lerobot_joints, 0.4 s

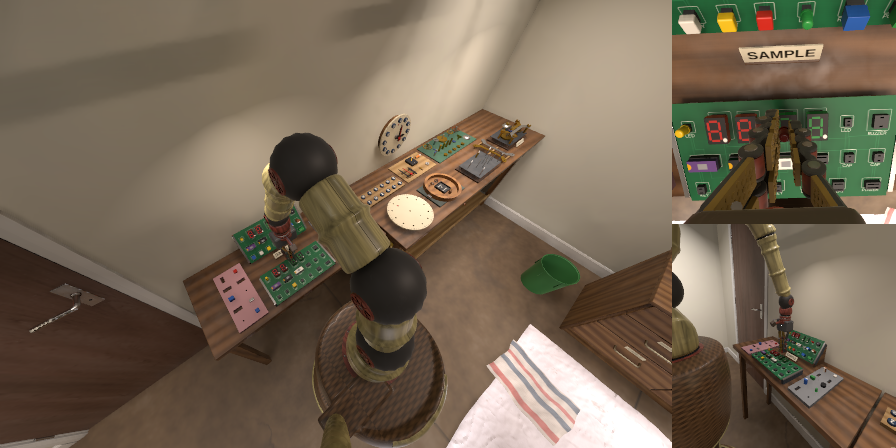R joints 1 12 44 96 1 28 -1, 524 -1 93, 1 1 -100, -2 -100 -1, 9. Torso joints 276. Base. Camera 34 145 959, 45 -38 -81, -64 -77 0
{"j1.pos": 0.6, "j2.pos": 12.0, "j3.pos": 43.7, "j4.pos": 96.0, "j5.pos": 1.2, "j6.pos": 27.6, "j7.pos": -0.6, "grip.pos": 7, "t1.pos": 276.3, "forward.pos": 0.0, "left.pos": 0.0, "turn_left.pos": 0.0}

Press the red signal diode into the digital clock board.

{"j1.pos": 9.3, "j2.pos": 13.4, "j3.pos": 44.3, "j4.pos": 95.4, "j5.pos": 0.0, "j6.pos": 26.4, "j7.pos": -8.2, "grip.pos": 0, "t1.pos": 276.3, "forward.pos": 0.0, "left.pos": -0.2, "turn_left.pos": 0.0}
